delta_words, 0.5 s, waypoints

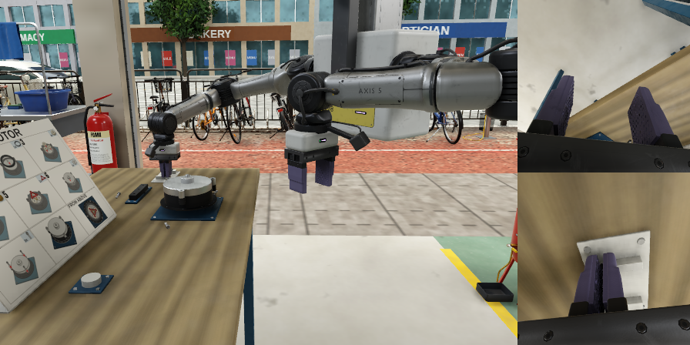R -324 370 1308, 0 100 0, -100 0 4, 4. L 100 230 734, 0 100 0, -79 0 -61, 60. Base. Camera 399, 0 27 96, 100 1 0

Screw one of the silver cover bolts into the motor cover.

R right 0 tipaway 0 open 16 L right 0 B500500500
